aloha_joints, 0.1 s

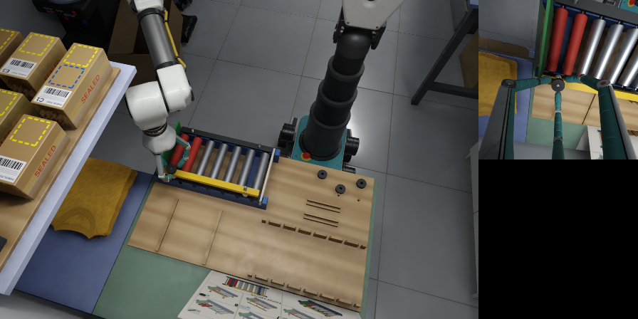R joints 82 69 -99 103 83 -74 -36, 527 -440 895, 0 0 -100, 32 95 0, 35, tips 0 -24 199, 21 12 199, -21 12 199. Torso joints 431. Base. Camera 921 -117 1765, -47 -14 -87, -26 96 -2
[1.431, 1.204, -1.732, 1.792, 1.443, -1.286, -0.635, 0.20, 0.000, -0.024, 0.199, 0.021, 0.012, 0.199, -0.021, 0.012, 0.199, 0.431, 0.000, 0.000, 0.000]

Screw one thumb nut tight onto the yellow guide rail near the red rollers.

[1.444, 1.201, -1.746, 1.786, 1.454, -1.285, -1.303, 0.20, 0.000, -0.023, 0.199, 0.020, 0.012, 0.199, -0.020, 0.012, 0.199, 0.431, 0.000, 0.000, 0.000]
